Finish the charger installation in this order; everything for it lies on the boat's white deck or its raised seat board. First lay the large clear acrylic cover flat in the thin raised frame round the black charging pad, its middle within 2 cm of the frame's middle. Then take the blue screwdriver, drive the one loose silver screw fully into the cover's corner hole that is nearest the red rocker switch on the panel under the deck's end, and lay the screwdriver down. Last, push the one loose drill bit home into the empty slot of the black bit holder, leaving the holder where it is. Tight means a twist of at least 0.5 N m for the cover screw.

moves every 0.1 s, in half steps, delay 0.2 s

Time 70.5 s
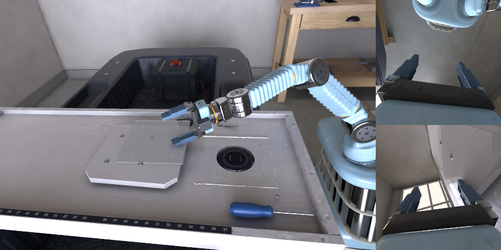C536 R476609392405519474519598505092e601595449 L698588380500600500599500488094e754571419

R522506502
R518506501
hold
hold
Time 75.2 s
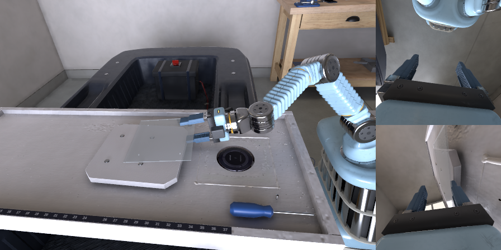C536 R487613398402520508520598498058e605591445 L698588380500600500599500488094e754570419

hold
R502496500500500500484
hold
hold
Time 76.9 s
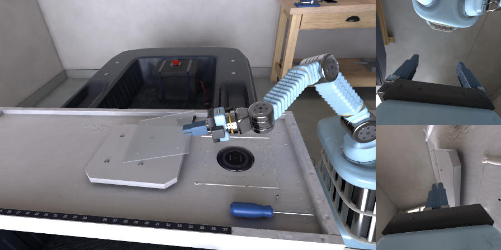C536 R487614398402520508520598499003e605591445 L698588380500600500599500488094e754570419

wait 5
R502496500e504500493
Re510494484
Re514488477
Re515488475
Re514490477
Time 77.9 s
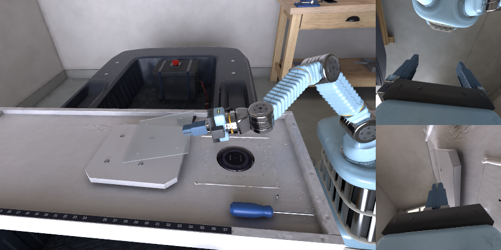C536 R487614398402520508520598499003e606590443 L698588380500600500599500488094e754571419

Re514492477
Re512492476
Re512494478
Re512494478
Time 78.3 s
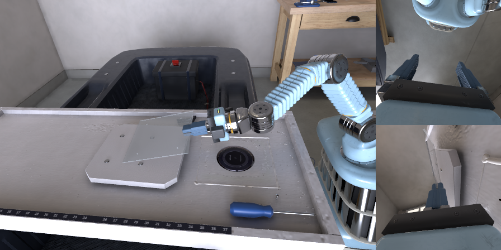C536 R487614398402520508520598499003e610588438 L698588380500600500599500488094e754570419

Re512496478
Re512496478
Re512498478
Re510498476
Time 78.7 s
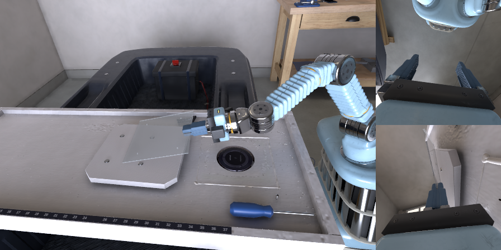C536 R487614398402520508520598498003e612586434 L698588380500600500599500488094e754571419

Re511498474
Re511498474
Re511500472
Re512500468
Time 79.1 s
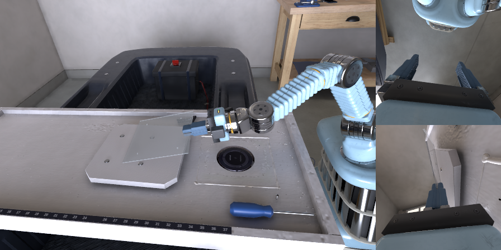C536 R487614398402520508520598498003e615586429 L698588380500600500599500488094e754570419

Re513502466
Re513502464
Re514506460
Re515508456
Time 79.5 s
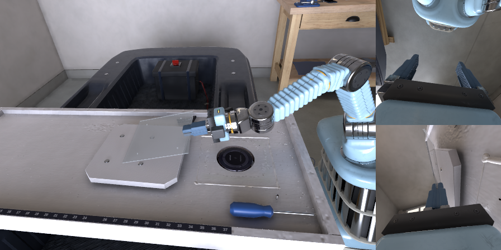C536 R487614398402520508520598498003e617586423 L698588380500600500599500488094e754570419

Re517512451
Re515514448
Re515518448
R503492503e511516457
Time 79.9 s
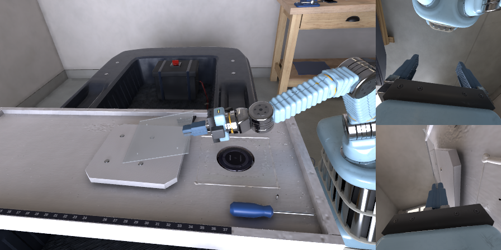C536 R487614398402520507520598498003e621587414 L698588380500600500599500488094e754571419

R503486503
R501478502500500502500
R501470502500496502500
R506464501500492502500
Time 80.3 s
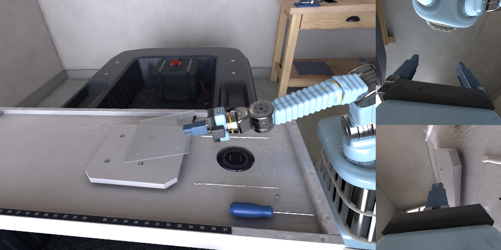C536 R487613398403521508521598499003e622588410 L698588380500600500599500488094e754571419

R514462502500484500500
R521468499502476500500
R525484500502470499500e529486491
R530490497503464497500e530502462
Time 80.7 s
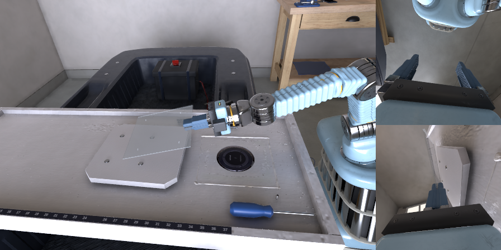C536 R489607398402521500521598500003e625584416 L698588380500600500599500488094e754571419

R533482498502460500500e525498475
R539488500503458497500e517486513
R537488499502458499500e507478545
R539490500502458499500e499478560
